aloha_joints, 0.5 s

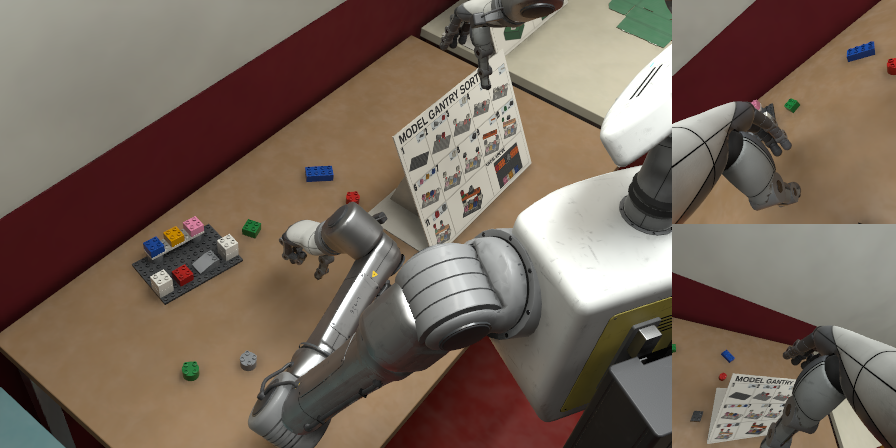R joints 92 50 -58 110 -110 97 -104, 560 -54 500, 0 0 -100, 100 0 0, 104, tips 9 -10 133, 25 112 135, 7 113 135, -11 113 131. L joints 10 28 -40 115 -8 -91 73, 532 229 95, 1 0 -100, -89 -45 -1, 45, tips 14 -21 134, 25 -81 136, 7 -82 135, -11 -43 71. Torso joints 931. Base. Camera -386 624 1306, 61 -30 -74, -37 -93 7
[0.174, 0.488, -0.705, 2.004, -0.145, -1.588, 1.266, 0.43, 0.014, -0.021, 0.134, 0.025, -0.081, 0.136, 0.007, -0.082, 0.135, -0.011, -0.043, 0.071, 1.601, 0.866, -1.008, 1.925, -1.926, 1.685, -1.807, 1.00, 0.009, -0.010, 0.133, 0.025, 0.112, 0.135, 0.007, 0.113, 0.135, -0.011, 0.113, 0.131, 0.931, 0.000, 0.000, 0.000]

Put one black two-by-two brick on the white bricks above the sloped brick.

[0.191, 0.278, -0.896, 1.947, -0.335, -1.738, 1.376, 0.43, 0.014, -0.021, 0.135, 0.025, -0.081, 0.136, 0.007, -0.082, 0.135, -0.011, -0.044, 0.070, 1.600, 0.866, -1.007, 1.926, -1.926, 1.684, -1.806, 1.00, 0.009, -0.010, 0.133, 0.025, 0.112, 0.135, 0.007, 0.113, 0.135, -0.011, 0.113, 0.131, 0.931, 0.000, 0.000, 0.000]
